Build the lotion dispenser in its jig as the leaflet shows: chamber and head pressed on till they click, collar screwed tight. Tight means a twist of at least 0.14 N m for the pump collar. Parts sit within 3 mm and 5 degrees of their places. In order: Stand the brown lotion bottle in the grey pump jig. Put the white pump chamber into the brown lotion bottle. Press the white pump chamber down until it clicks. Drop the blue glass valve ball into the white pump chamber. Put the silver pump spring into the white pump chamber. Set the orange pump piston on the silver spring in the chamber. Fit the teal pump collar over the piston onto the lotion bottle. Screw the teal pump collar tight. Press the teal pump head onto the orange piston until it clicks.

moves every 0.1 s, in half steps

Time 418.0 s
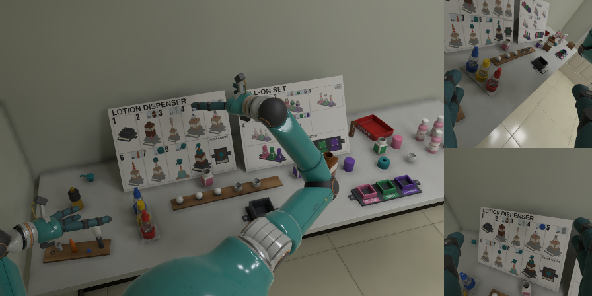C539 R494658508441527576579503561126t500425646i512574647m488574647e566707463 L410700434565538566575460448126t500575645i512426647m488426647e378747368

hold
B500499499
B501496496
B502492492
B503489488
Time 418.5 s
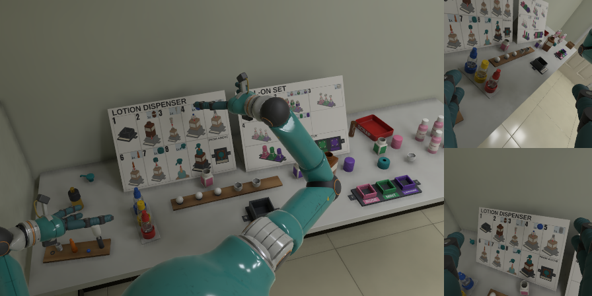C539 R496658509442527577580503560126t500425646i512574647m488574647e568707463 L412700436566538565575460447126t500575645i512426647m488426647e380747371

B503485483
B504481479
B505478476
B505475474
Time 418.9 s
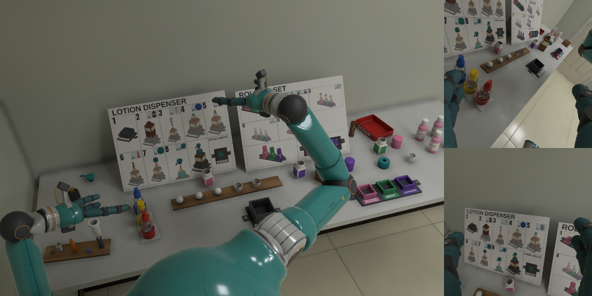C539 R512658513447527580584503555126t500425646i512574647m488574647e580707463 L423700446570538561571460442126t500575645i512426647m488426647e386747383

B505472470
B506470467
B507467465
B507465463
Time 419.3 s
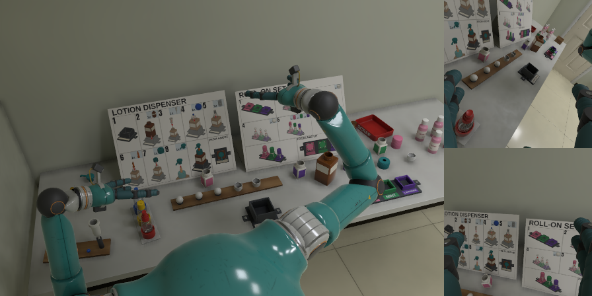C539 R537658519455527585589503546126t500425646i512574647m488574647e600707463 L442700461576538554565460436126t500575645i512426647m488426647e399747401

B507464461
B507463460
B507462459
B508462458
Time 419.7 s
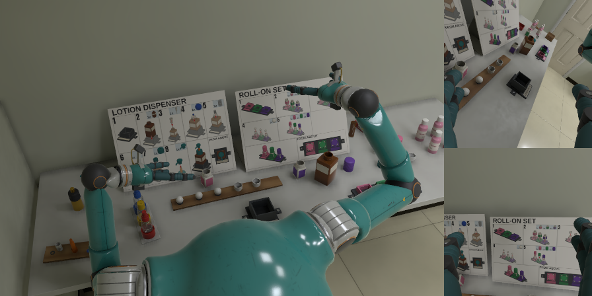C539 R568658523465527590594503535126t500425646i512574647m488574647e624707459 L467700476581538544557460428126t500575645i512426647m488426647e418747422

B508462458
B507461459
B507462460
B507464461
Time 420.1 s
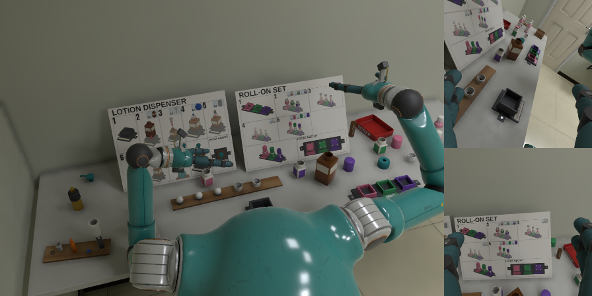C539 R602658522477527593597503523126t500425646i512574647m488574647e649707452 L496700489586538533548460422126t500575645i512426647m488426647e439747442

B507465462
B507467464
B506469467
B506471469
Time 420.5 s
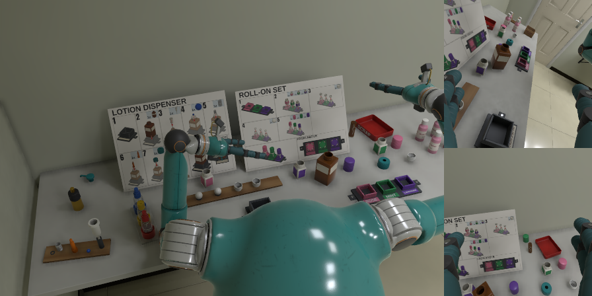C539 R627658519486527595599503514126t500425646i512574647m488574647e669707443 L518700496589538525540460417126t500575645i512426647m488426647e460747456

B505474472
B505478475
B504481479
B504484483
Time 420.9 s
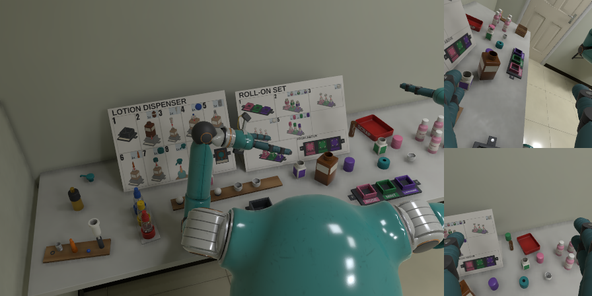C539 R650658514495527596600503505126t500425646i512574647m488574647e683707436 L539700501591538517532460414126t500575645i512426647m488426647e475747465

B503487487
B502491491
B501495495
hold
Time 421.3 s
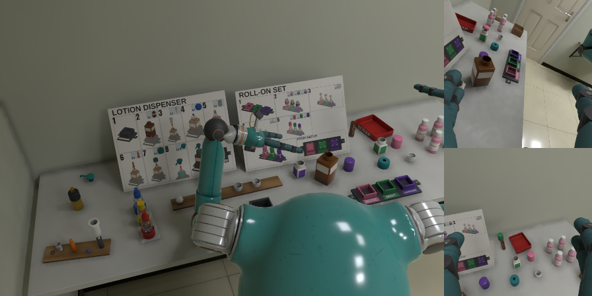C539 R658658512498527596600503502126t500425646i512574647m488574647e688707433 L547700502592538514530460413126t500575645i512426647m488426647e482747468

hold
hold
hold
hold
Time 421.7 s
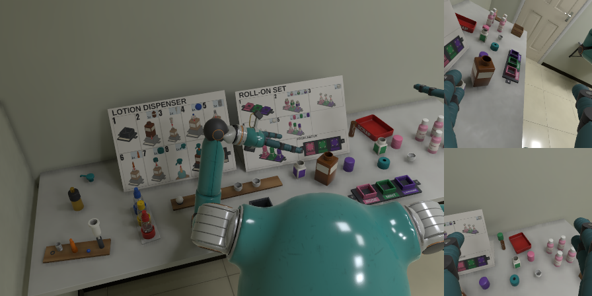C539 R657658512498527596600503502126t500425646i512574647m488574647e688707433 L547700502592538514530460413126t500575645i512426647m488426647e482747468

R489510528494492513500t500506500i500494500m500494500 L492482514500498500500e478482513
R477522556486486527500t500512500i500488500m500488500 L481464530500496500500e461462528
R469534577479482538500t500511500i500489500m500489500 L473450544500494500500e460450538
R464542589475482543500t500509499i500490499m500490499 L468442552500492500500e451440539
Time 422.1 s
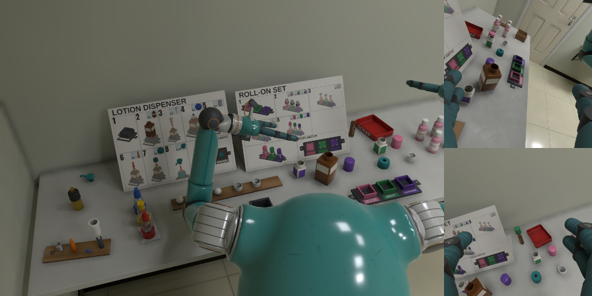C539 R652664524481537591596525510108t500436646i512562647m488562647e687706437 L542692509591538517533460414126t500575645i512426647m488426647e475740473

R463546590472486542500t500507500i500489500m500489500 L466438553500492500500e456436536
R461550586468490540500t500506500i500496500m500496500e477492558 L467440550500492500500
R458560578461500533500t500506500i500495500m500495500e472486563 L474450541501494497500
R455568569456508524500t500502501 L482464532
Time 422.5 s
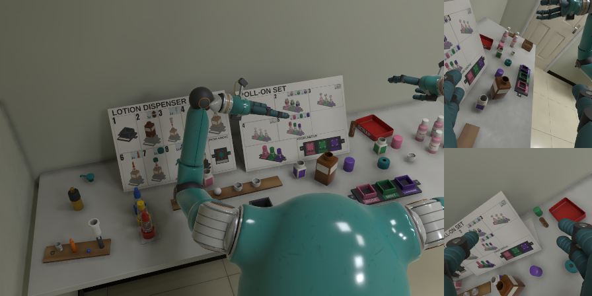C539 R644675540466550580586550505095t500443646i512555647m488555647e682703450 L536681519590538521536460416126t500575645i512426647m488426647e469727480

R449574551457516510500t500513501i500485500m500485500 L489482516
R442582532461518498500t500501500i500498500m500498500 L496496505
R434582507477514481500t500500499i500498500m500498500 L500500500
R429580486493504469500t500497499i500505500m500505500
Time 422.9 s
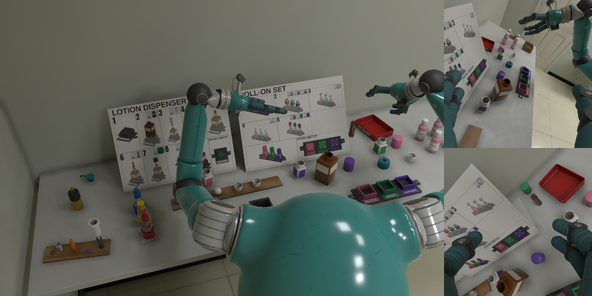C539 R629695547478571567588544481085t500447646i512549647m488549647e677699460 L535679521590537521536460416126t500575645i512426647m488426647e469725482

R429574470508490463500t500499499e494528501
R429570459520478460500
R431568450529466459500
R435564446531454463500
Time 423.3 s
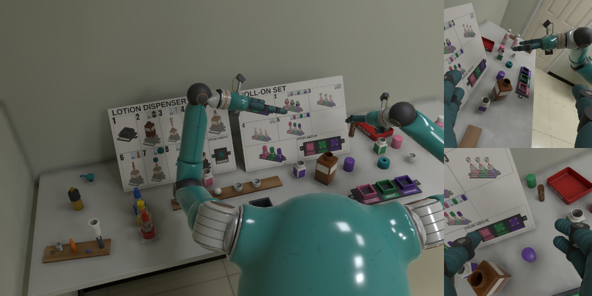C539 R616708539486566574598521500087t500447645i512551647m488551647e677706457 L535679521590537522537460416126t500575645i512426647m488426647e469725482

R442562446529442471500
R449562449523436477500
R456560454514432485500
R466556459505430492500
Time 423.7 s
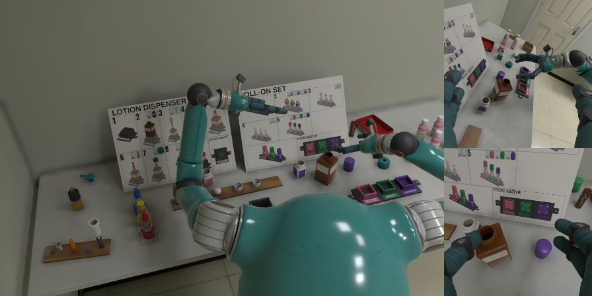C539 R603723526457557570585499553087t500447645i512551647m488551647e684710443 L535678521590537522536460416126t500575645i512426647m488426647e469725482

R478544471501440497500
R487530482498454501500
R493516492498474501500
hold
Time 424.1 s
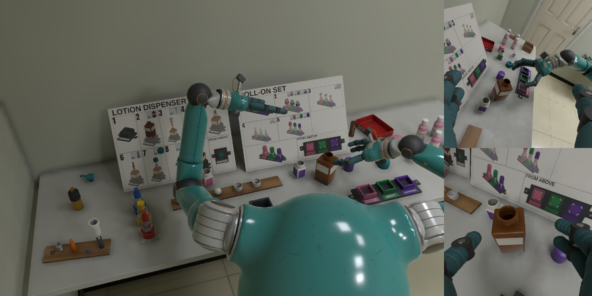C539 R600729522440557555567500574087t500447645i512551647m488551647e687707437 L535679521590537522537460416126t500575645i512426647m488426647e469725482

R499502498
hold
R500500500
hold
R489508502
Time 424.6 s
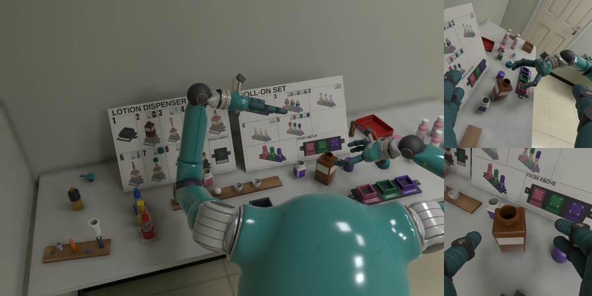C539 R600729522440558555567500574087t500447645i512551647m488551647e687707437 L535679521590537522537460416126t500575645i512426647m488426647e469725482

R470522504499502503500
R460534510
R463544515500502500500
R472546519
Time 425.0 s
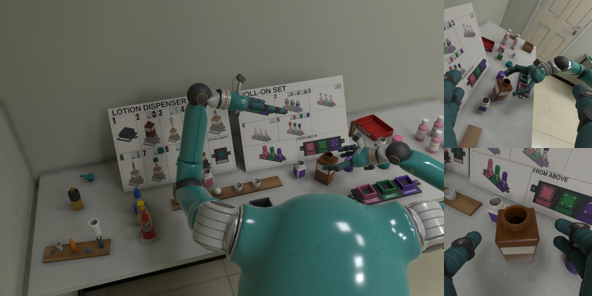C539 R592737525440557556568500573087t500447645i512551647m488551647e682715442 L535679521590537522537460416126t500575645i512426647m488426647e469725482

R478540518
R485532514
R490526511
R492516507
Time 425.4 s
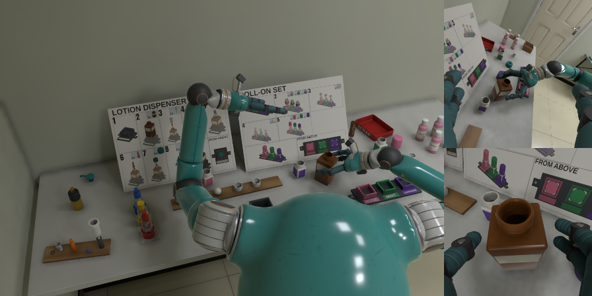C539 R589744528440557556568500573087t500447645i512551647m488551647e678722445 L535679521590537522537460416126t500575645i512426647m488426647e469725482

R497506502
hold
hold
R501500502t500507500i500496500m500496500
hold
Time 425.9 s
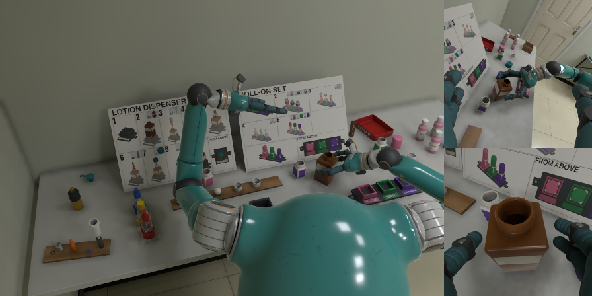C539 R589744528440557556568500573083t500450645i512550647m488550647e678722445 L535679521590537522537460416126t500575645i512426647m488426647e469725482

R501500502i500496500m500496500
Ri500496500m500496500
Ri500496500m500496500
Ri500496500m500496500
Rt500502500i500496500m500496500
Rt500503500i500495500m500495500
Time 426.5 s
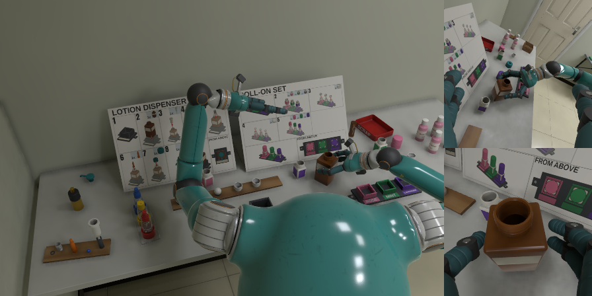C539 R589744528440557556568500573073t500454645i512544647m488544647e678722445 L535679521590537522537460416126t500575645i512426647m488426647e469725482

Rt500503500i500495500m500495500
Rt500505500i500495500m500495500
Rt500505500i500495500m500495500
Rt500505500i500495500m500495500
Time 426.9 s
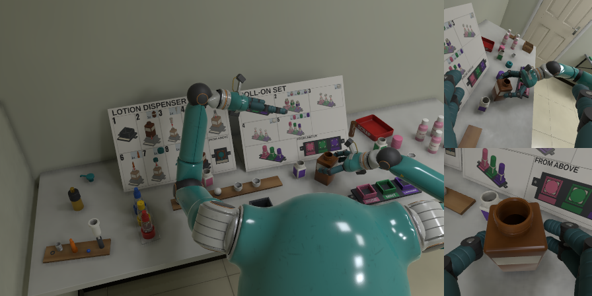C539 R589744528440557556568500573061t500459645i512538647m488538647e678722445 L535679521590537522537460416126t500575645i512426647m488426647e469725482

Rt500505500i500495500m500495500
Rt500505500i500495500m500495500
Rt500505500i500495500m500495500
Rt500500501i500494500m500494500
Rt500504499i500497499m500497499
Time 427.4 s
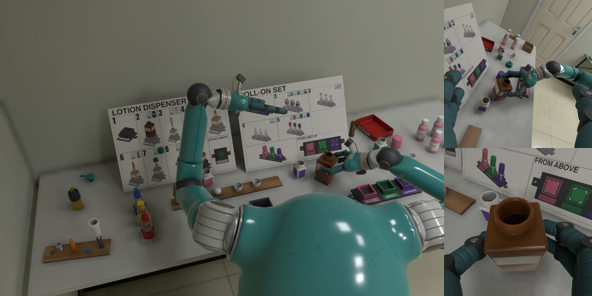C539 R589744528440557556568500573053t500463646i512533647m488533647e678722445 L535679521590537522537460416126t500575645i512426647m488426647e469725482

Rt500511498i500493498m500493498
Rt500519495i500490497m500490497
R496486498500498500500i500488497m500488497
R490458492499494498500t500518496i500487497m500487497
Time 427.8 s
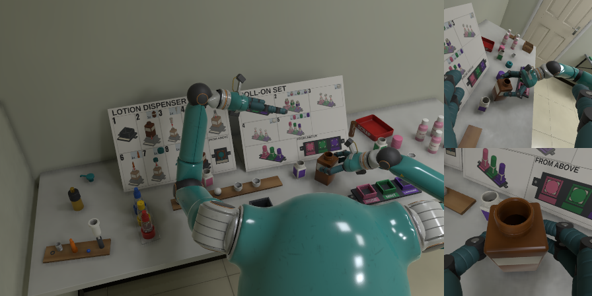C539 R588743528440557555568500573051t500465645i512532646m488533646e678722446 L535679521590537522537460416126t500575645i512426647m488426647e469725482

R477434486499484498500
R462422476498474497500
R451420469497470495500
R442424465497468495500
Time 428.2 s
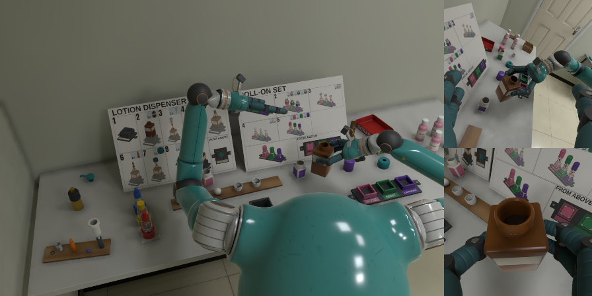C539 R581728523433560544555500584050t500465645i512532646m488532646e677713453 L535678521590537522537460416126t500575645i512426647m488426647e469725482

R434436460498468497500
R429452456499466498500
R422470451498464501500
R418482449498466501500
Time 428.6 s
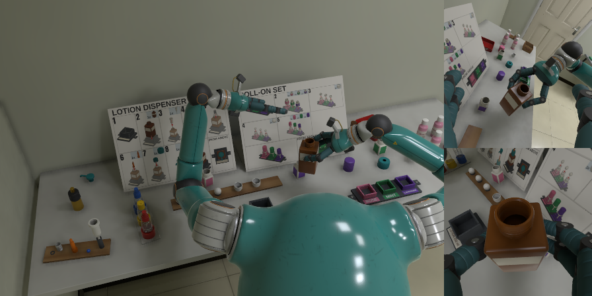C539 R565717512425561525532500595050t500465645i512532646m488532646e670710465 L535679521590537522537460416126t500575645i512426647m488426647e469725482

R415492448498466501500
R413500447499466503500
R415508448499466503500
R418518449501466502500
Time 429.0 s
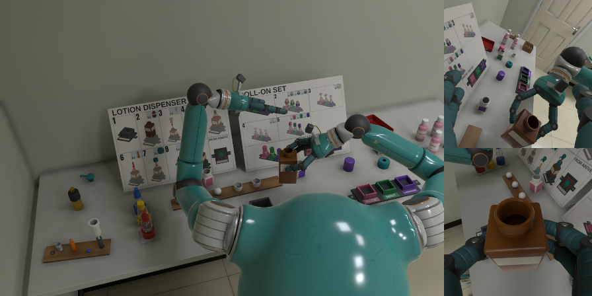C539 R549716502421561507510501599050t500465645i512532646m488532646e657713475 L535679521590537522537460416126t500575645i512426647m488426647e469725482

R423532453501466502500
R427546455500466504500
R438552462499470505500
R457550475499478505500
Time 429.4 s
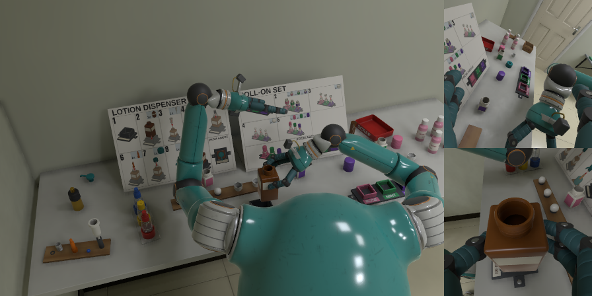C539 R531725490420558485482501598050t500465645i512532646m488532646e643721479 L535679521590537522537460416126t500575645i512426647m488426647e469725482

R476536484499486503500
R491516493
hold
hold
hold
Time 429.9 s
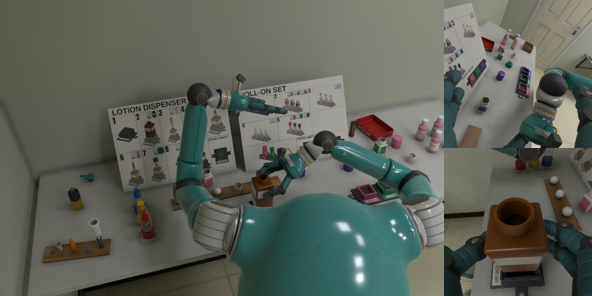C539 R528730488421557479476501597050t500465645i512532646m488532646e641724479 L535678521590537522537460416126t500575645i512426647m488426647e469725482

hold
R503510501501500502500
R506520499504498502500
R504524500
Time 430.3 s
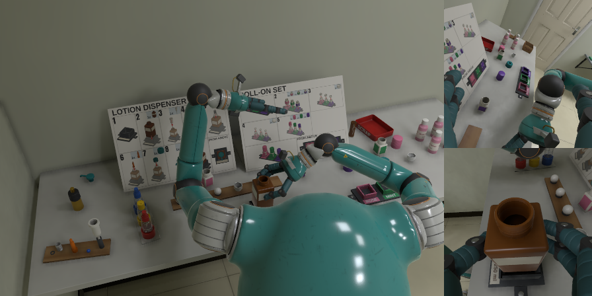C539 R529733488420557480475499597050t500465645i512532646m488532646e642725478 L535679521590537522537460416126t500575645i512426647m488426647e469725482

R503522501
R500522500
R500524500
R500528500
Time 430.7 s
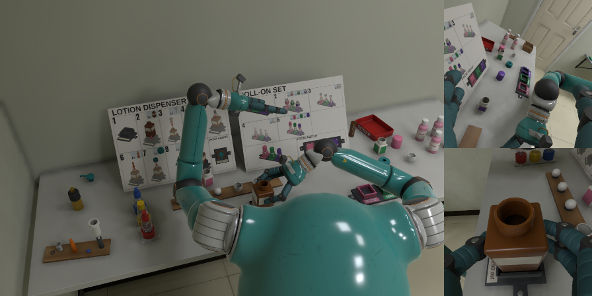C539 R529738488420557480475499597050t500465645i512532646m488532646e642728476 L535679521590537522537460416126t500575645i512426647m488426647e469725482

R500528500
R500522500
R500516500
hold
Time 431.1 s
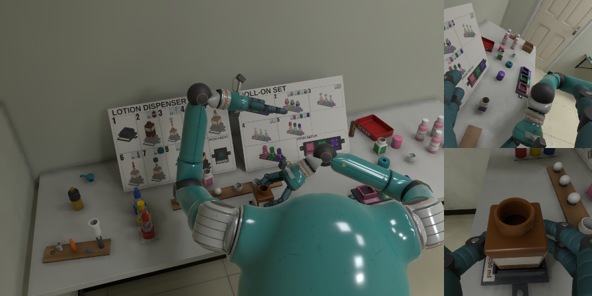C539 R529742488420557480475499597050t500465645i512532646m488532646e642730474 L535679521590537522537460416126t500575645i512426647m488426647e469725482

R500502500
R500502500
hold
Rt500513497i500490498m500490498 L496500500498500504500t500496500i500504500m500504500
Rt500504500i500497500m500497500 L474498499492496521500t500488500i500512500m500512500e455454506
Rt500499500i500501500m500501500 L451498499487494540500t500488500i500512500m500512500e415406506
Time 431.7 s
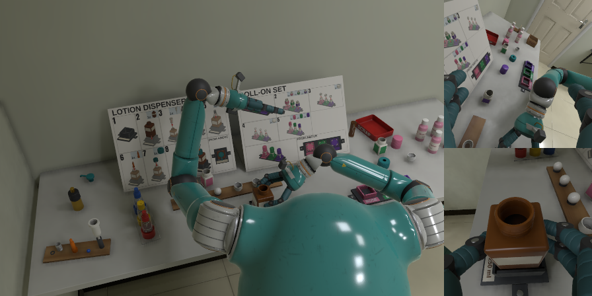C539 R529742488420557480475499597052t500464645i512533647m488533647e642730474 L531679521585548521542461418116t500567646i512434647m488434647e465721482

Rt500498500i500502500m500502500 L430496500479492554500t500490500i500511500m500511500e396364497
Rt500497500i500503500m500503500 L418498500475490564500t500493500i500511500m500511500e406342486
Rt500496500i500504500m500504500 L411500499476488568500t500494500i500511500m500511500e432344480
Rt500490500i500510500m500510500 L410504498476488565500t500495500i500511500m500511500e459364478
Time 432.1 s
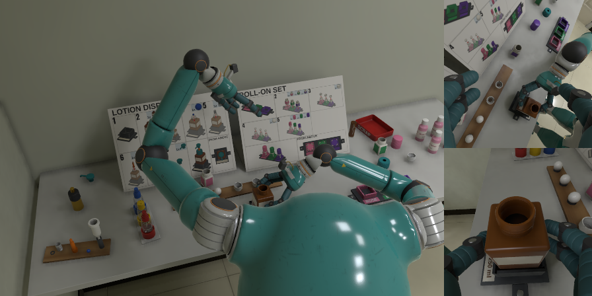C539 R529742488420557480475499597059t500460645i512537647m488537647e642730474 L512680521551585515565473428093t500558646i512447647m488447647e446690480

Rt500493500 L405506496483488561500t500494500i500511500m500511500e469388472
R503494501 L401510494490488557500t500493500i500511500m500511500e467410461
R516470504 L398516489495488550500t500492500i500511500m500511500e462430453
R533444508e511486503 L397520484501488544500t500491500i500512500m500512500e456446442
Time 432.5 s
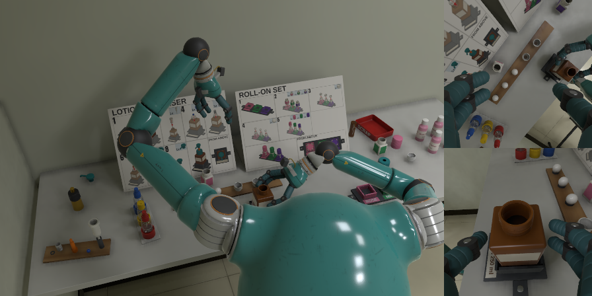C539 R531738489420557480475499597073t500454645i512544647m488544647e643729475 L489683519512599511577497436073t500550646i512460647m488460647e438669472

R547424512e533460508 L399526479508490533500t500491500i500511500m500511500e444458422
R556416516500502500500 L400530473516492519500t500491500i500505500m500505500e432476401
R573430529500508500500 L402532468522492506500t500492500i500504500m500504500e427488378
R584456539498514501500 L402538465523492496500t500489500
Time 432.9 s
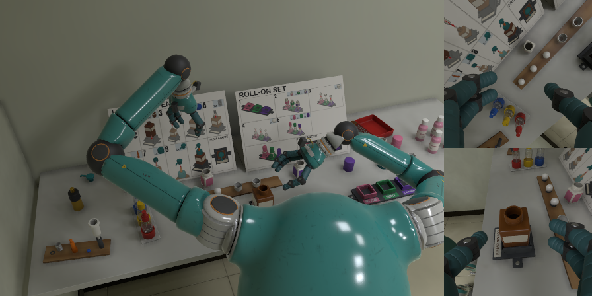C539 R545723494419557483479499598073t500454645i512545647m488544647e652720475 L467690513500597523581514442055t500539646i512468647m488468647e424663450

R578478537498512501500 L405540461523492488500t500496499i500506499m500506499
R560488530500508500500 L406540460521490485500t500483496i500515496m500515496
R532494518 L406542460513486483500t500496499i500503499m500503499
R511498507500502500500 L408544459501484483500i500496501m500496501e508472393
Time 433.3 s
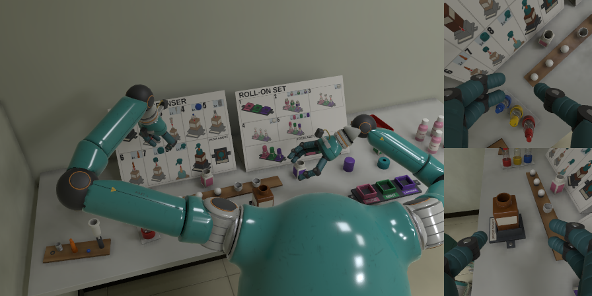C539 R556720499418557488485499599073t500454645i512545647m488544647e661717470 L447699504509593534587510451035t500528644i512476645m488476645e418656416

L408544459484480489500
L412542457470476497500
L414540454461476505500t500501501
L417538447458476511500
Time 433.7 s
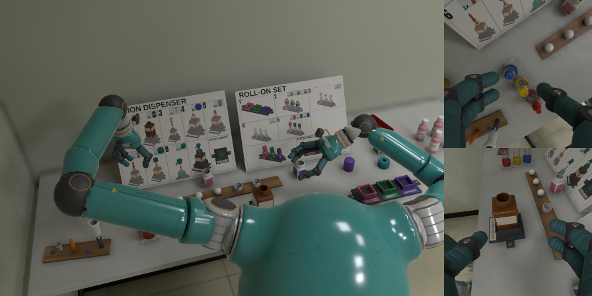C539 R556720499418556488485499599073t500454645i512545647m488544647e661717470 L430708495507598517593500464044t500531645i512470647m488470647e419654409

L421534438462478514500
L426528430469482514500
L429520424478486511500
L432518417488488507500e514482450
